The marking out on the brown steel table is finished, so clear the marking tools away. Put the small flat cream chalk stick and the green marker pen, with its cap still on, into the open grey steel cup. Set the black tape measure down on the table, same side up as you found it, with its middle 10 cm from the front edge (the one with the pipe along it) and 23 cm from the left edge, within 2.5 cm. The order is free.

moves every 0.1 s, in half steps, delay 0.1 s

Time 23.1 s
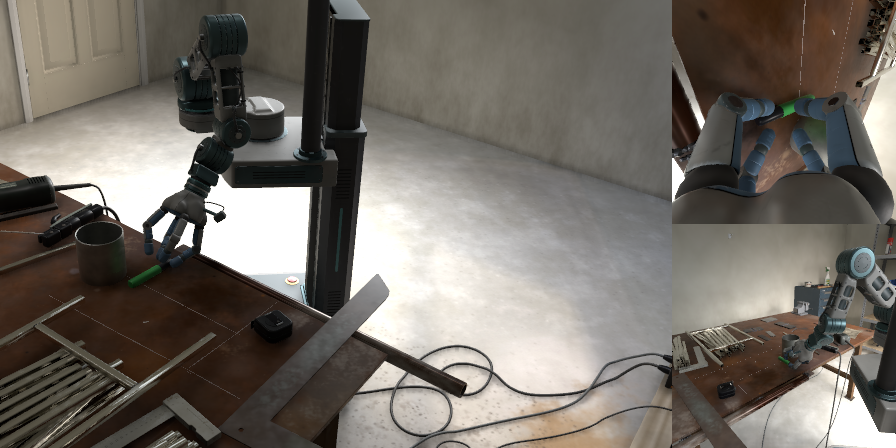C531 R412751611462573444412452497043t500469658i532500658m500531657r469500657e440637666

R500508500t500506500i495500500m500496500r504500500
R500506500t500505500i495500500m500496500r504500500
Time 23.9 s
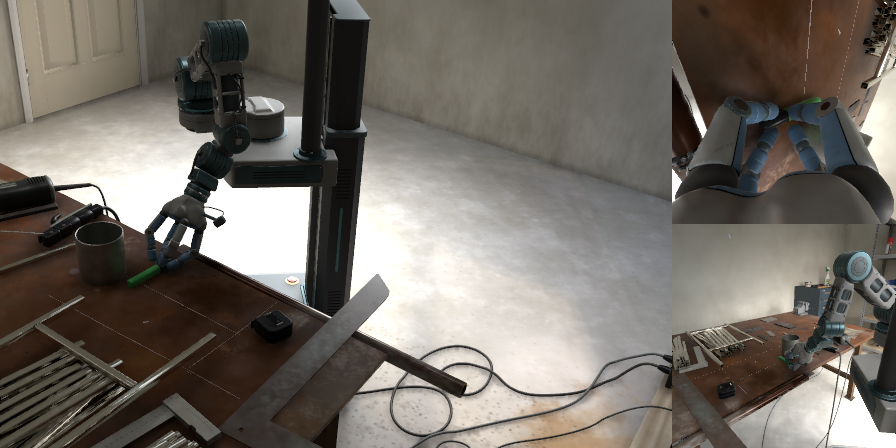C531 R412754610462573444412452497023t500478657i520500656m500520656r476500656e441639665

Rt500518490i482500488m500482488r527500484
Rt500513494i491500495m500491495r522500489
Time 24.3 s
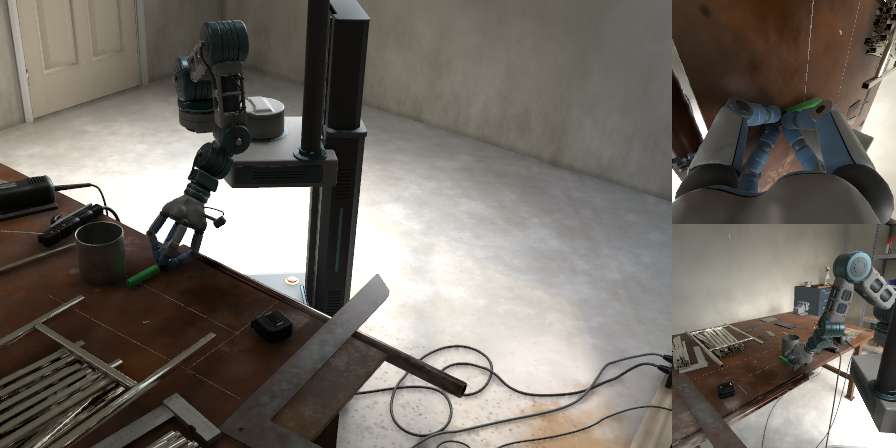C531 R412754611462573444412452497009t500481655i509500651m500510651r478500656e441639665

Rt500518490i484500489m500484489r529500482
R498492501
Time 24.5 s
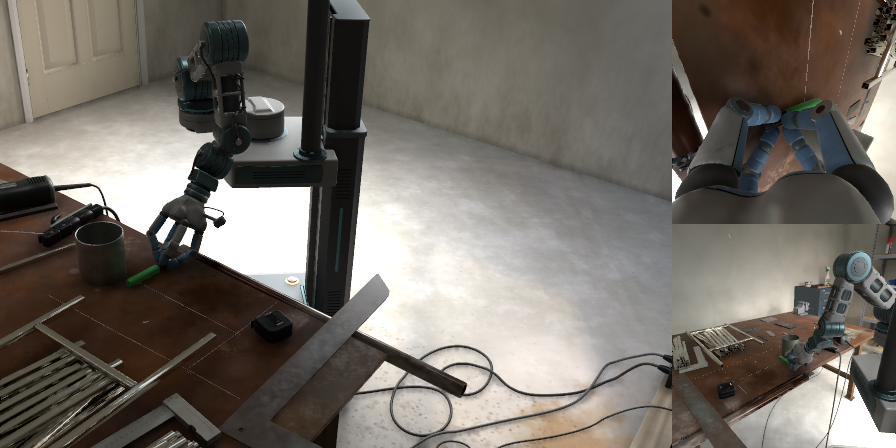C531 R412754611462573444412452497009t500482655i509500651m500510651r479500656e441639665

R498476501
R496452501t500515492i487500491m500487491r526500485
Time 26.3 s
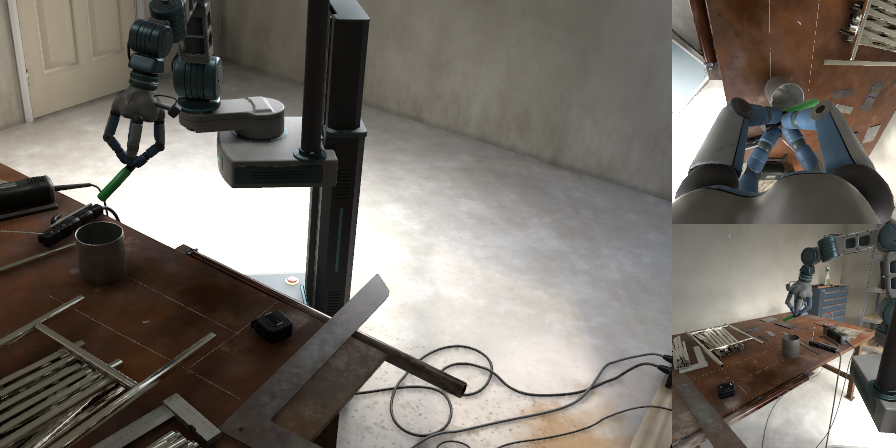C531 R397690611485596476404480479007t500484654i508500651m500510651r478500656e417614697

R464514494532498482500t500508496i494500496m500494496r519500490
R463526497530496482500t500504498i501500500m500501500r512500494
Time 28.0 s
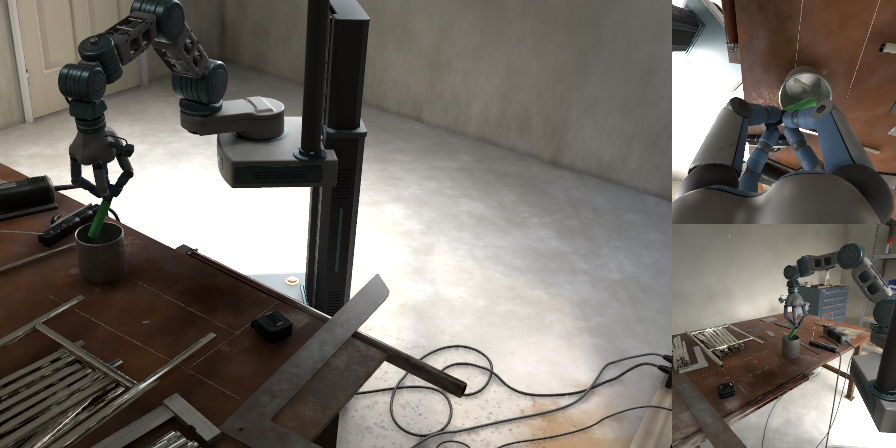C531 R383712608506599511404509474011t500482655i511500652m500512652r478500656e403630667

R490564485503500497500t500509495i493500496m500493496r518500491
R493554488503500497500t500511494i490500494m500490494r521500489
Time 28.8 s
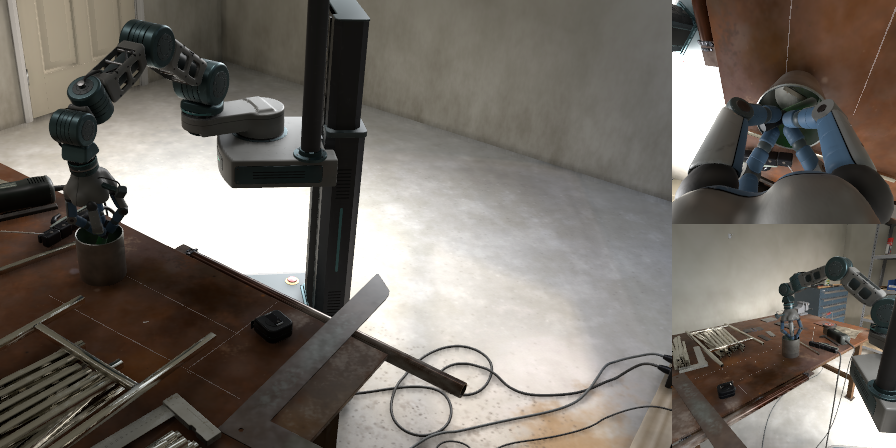C531 R381731603509599515404512474011t500482655i511500651m500512652r478500656e399641656

R500500500t500490502i517500505m500515505r495500501
Rt500491502i515500505m500513505r494500502
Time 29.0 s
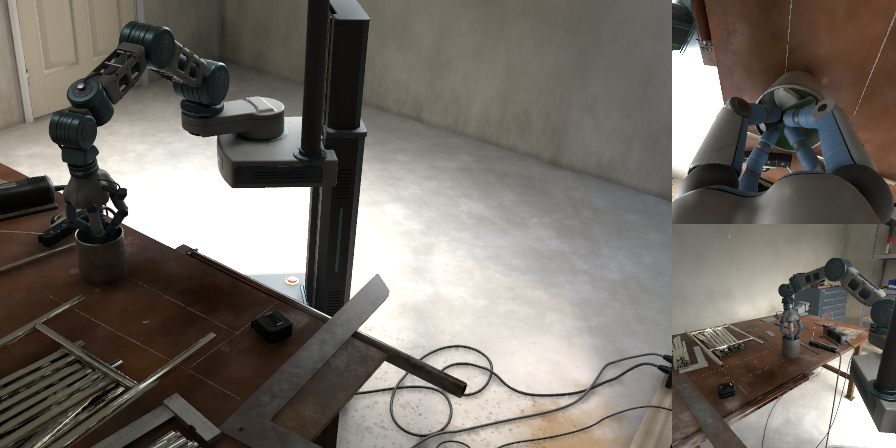C531 R380732603509599515404512474016t500480656i514500653m500515653r477500656e399641656

Rt500494501m500509502r494500501
Rt500494500i508500501m500508501r493500501
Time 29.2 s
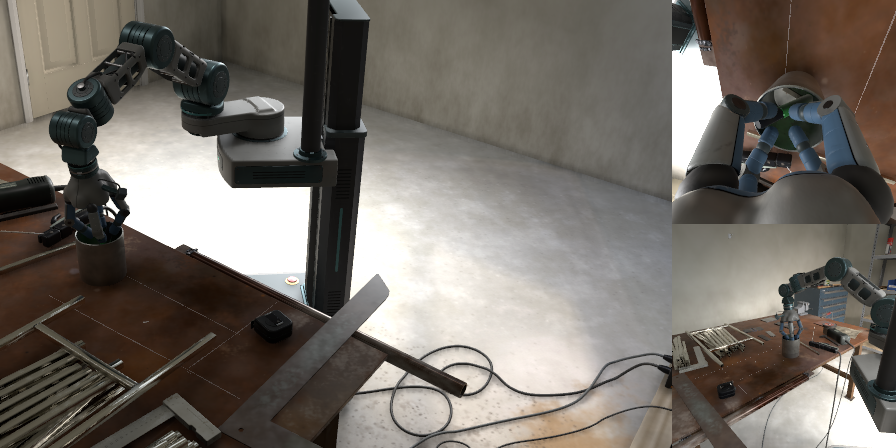C531 R380732603509599515404512474032t500473657i525500656m500524657r474500657e399641656

R500492500t500494500i507500500m500507500r494500500
R500486500t500496500
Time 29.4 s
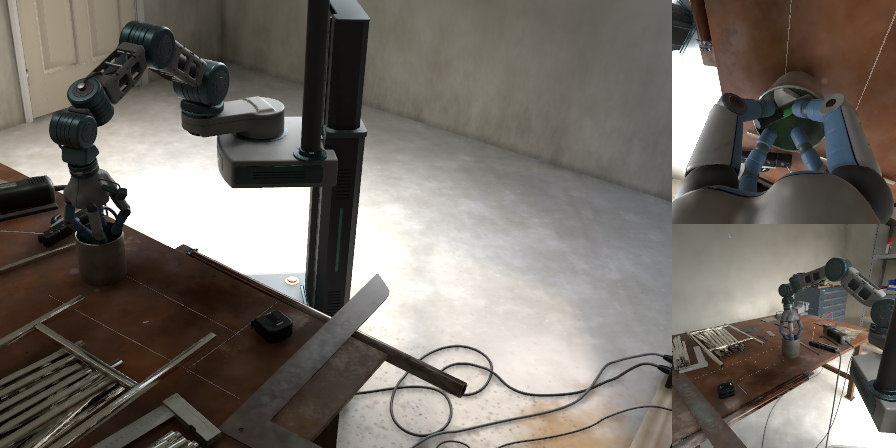C531 R381732603509599515404512474039t500470657i529500658m500529657r471500657e399641656

R500488500
hold
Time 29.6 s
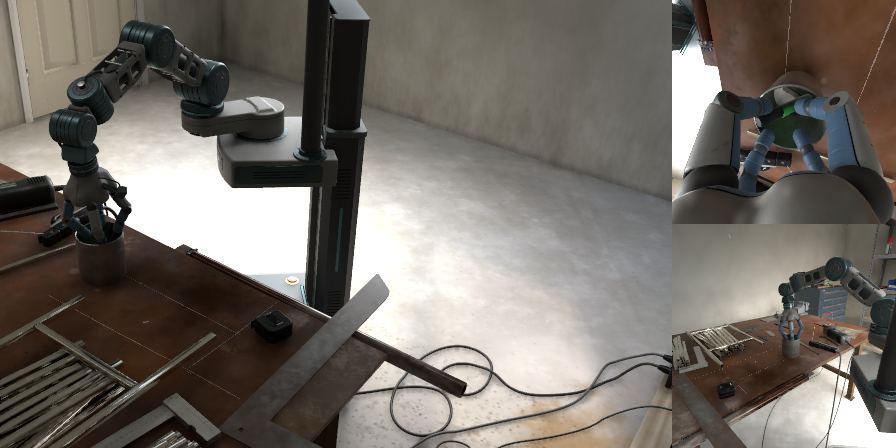C531 R380730603508599515404512474047t500466657i533500657m500533657r467500657e400641656

Rr499500500
hold
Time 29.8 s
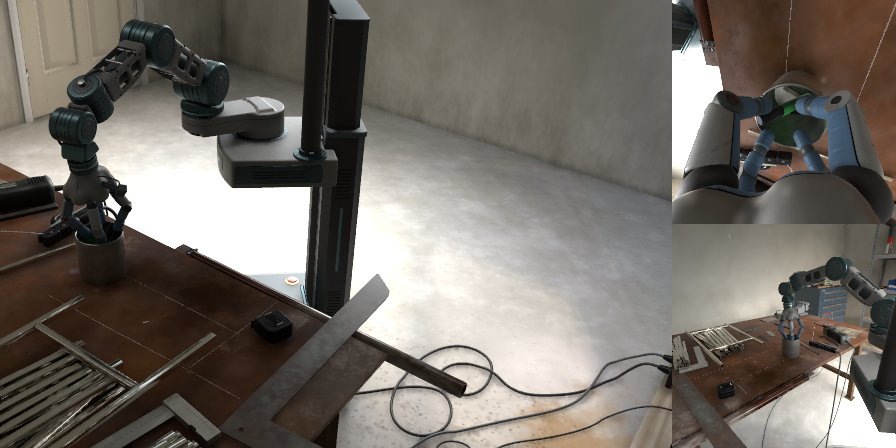C531 R380730603508599515404512474048t500466657i534500657m500534657r466500657e400640657

hold
R501482502
R501462502e502490512
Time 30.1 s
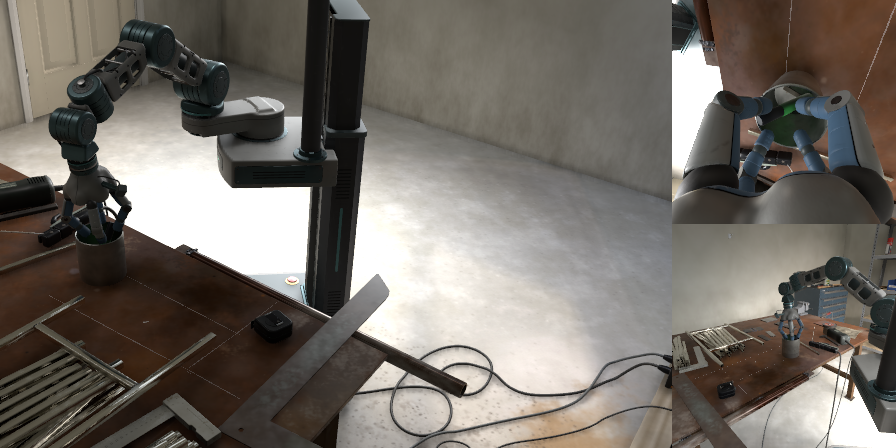C531 R381730603509599515404512474048t500466657i534500657m500534657r466500657e400640656

R503440507499500503500e507480523
R506432515495500504500t500498500i501500500m500502500r499500500
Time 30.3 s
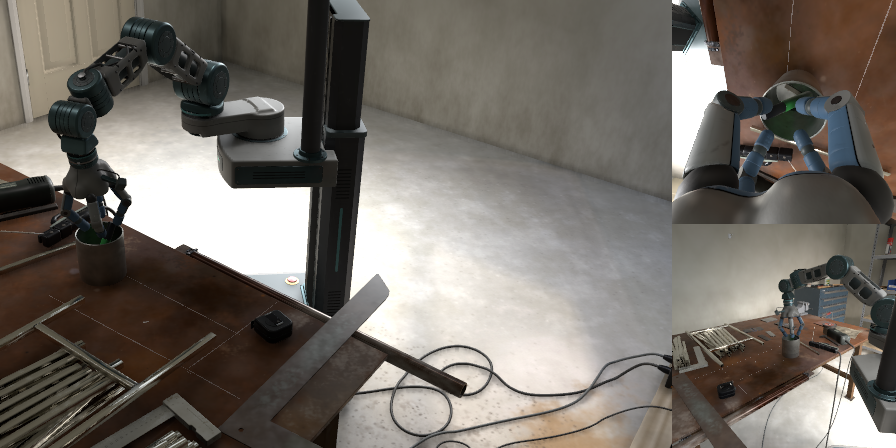C531 R381725603508599515404512474048t500466657i534500657m500534657r466500657e400639658

R510442522484498508500
R512464527473498512500t500498500i502500500m500503500r498500500
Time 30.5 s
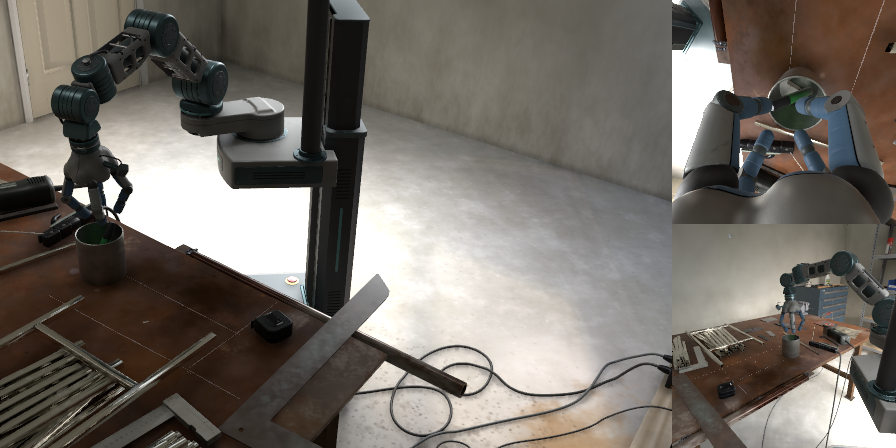C531 R381717605506599511404509473050t500465657i535500657m500534657r465500657e401636661

R515474535468498516500i502500500r498500500
R517474539468498516500t500498500i503500500m500502500r497500500
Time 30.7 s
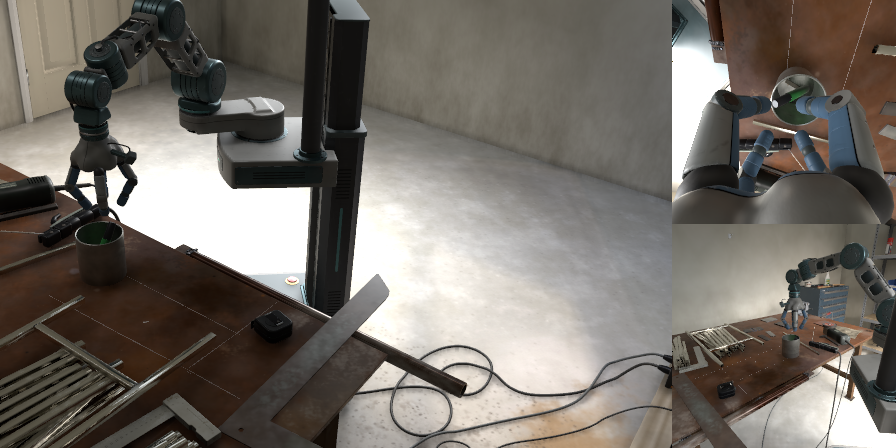C531 R383714608501600500404501472053t500464658i535500657m500536657r465500657e403629670

R519474540468496516500
R519476540468496516500t500497500i503500500m500502500r497500500
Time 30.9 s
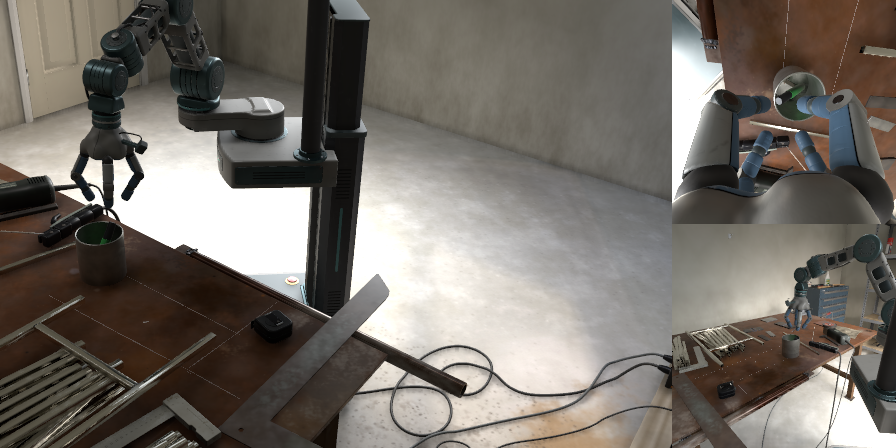C531 R384712612494599488405491471055t500463658i537500657m500537658r463500657e406623681

R519476540468496516500t500498500
R519476540468496516500t500498500i502500500m500503500r498500500
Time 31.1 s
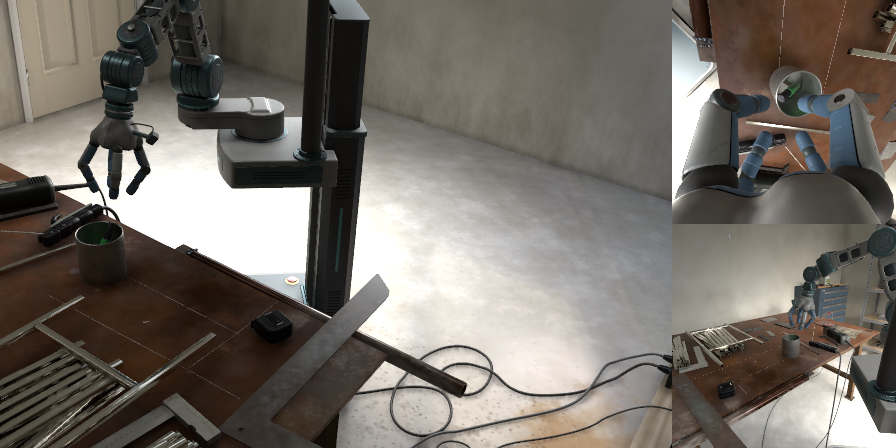C531 R386709615488596476406482472057t500461658i539500657m500538658r462500657e409618692

R516478537470498516500m500502500
R515482533473498514500t500499500i501500500r499500500
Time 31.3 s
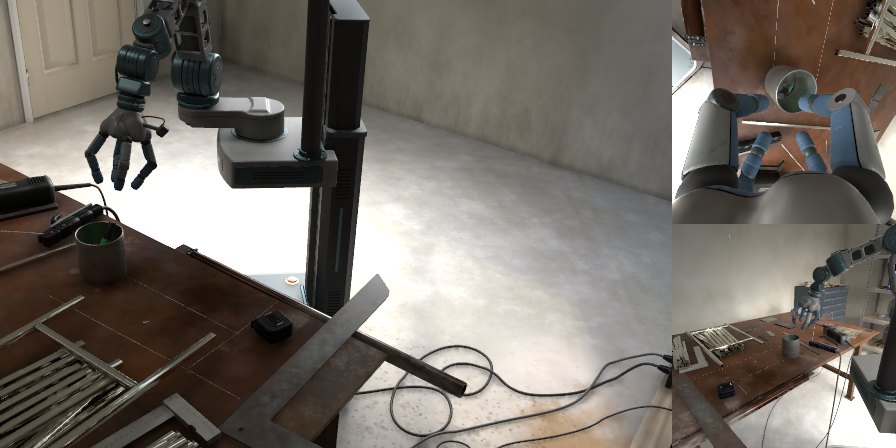C531 R388706619483592465408473473060t500460658i540500657m500539658r460500658e412615703

R512488526480498510500
R508492516488498507500
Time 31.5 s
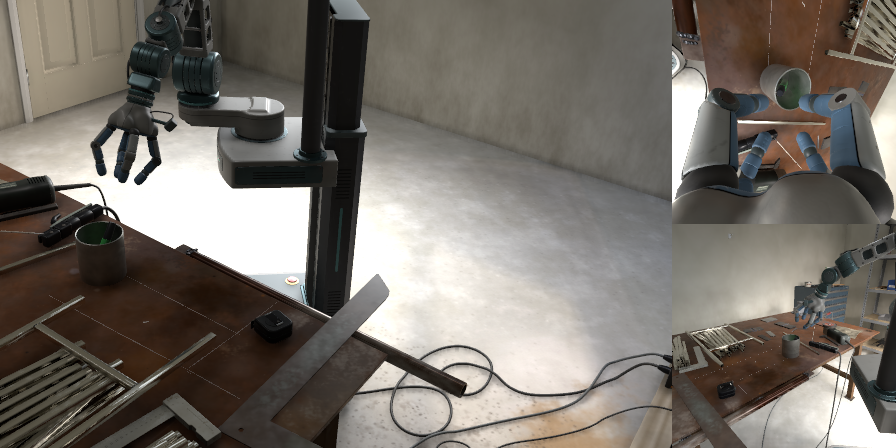C531 R389704622479587456409465475061t500460658i540500657m500540658r460500658e413614712

R503494507
hold
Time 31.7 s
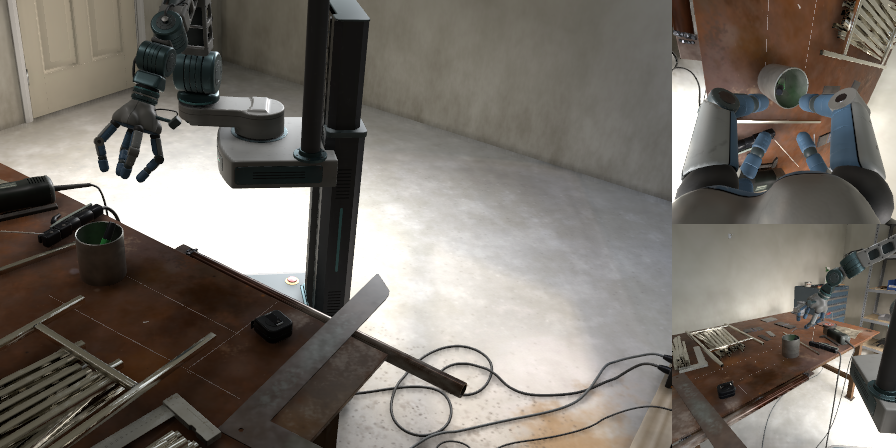C531 R390704624477585452410463476061t500460658i540500657m500540658r460500658e414613716

R500500500500500500500
hold
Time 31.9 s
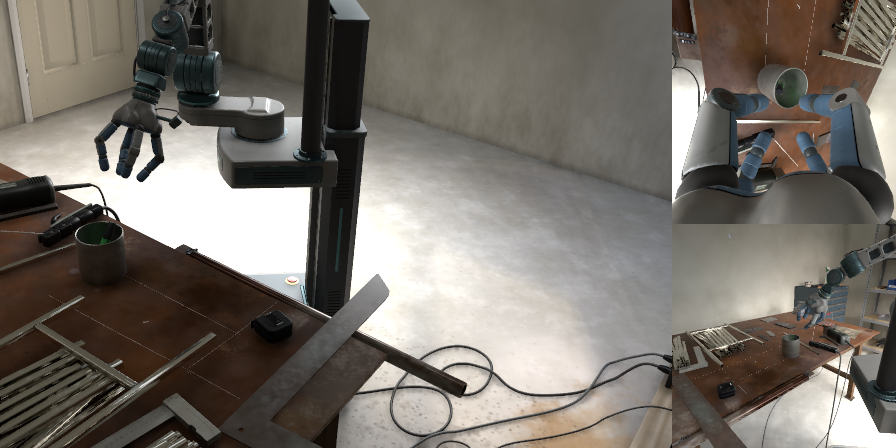C531 R390703624477585453410463476061t500460658i540500657m500540658r460500658e414613717

hold
hold
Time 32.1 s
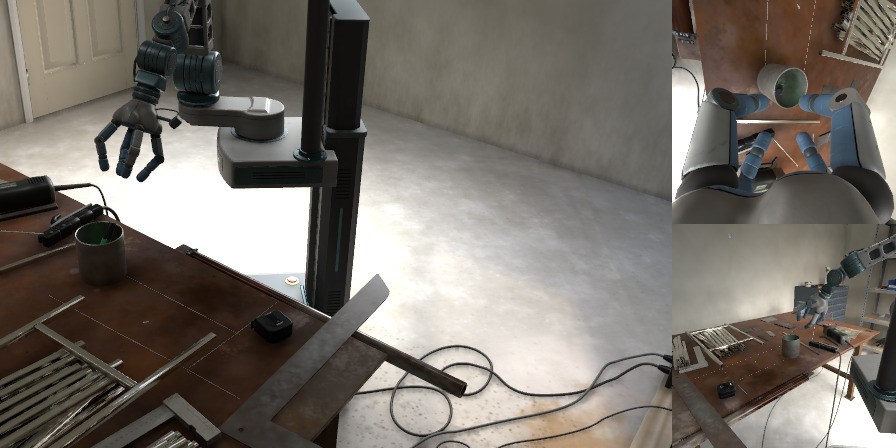C531 R390703624477585452410462477061t500460658i540500657m500540658r460500658e414613717

hold
hold
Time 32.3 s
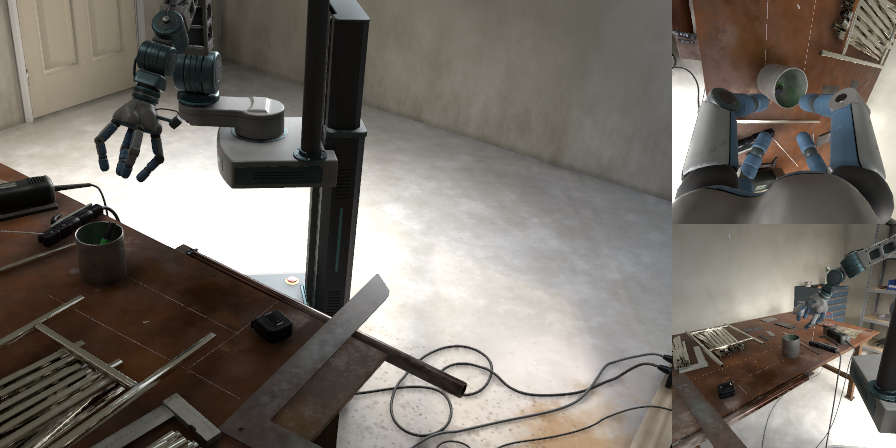C531 R390703624477585452410462476061t500460658i540500657m500540658r460500658e414613717

hold
hold
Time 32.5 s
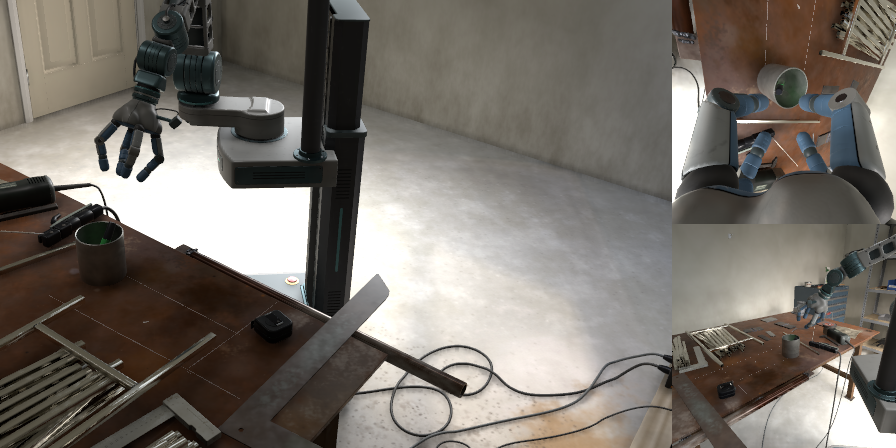C531 R390703624477585452410462476061t500460658i540500657m500540658r460500658e414613717

done
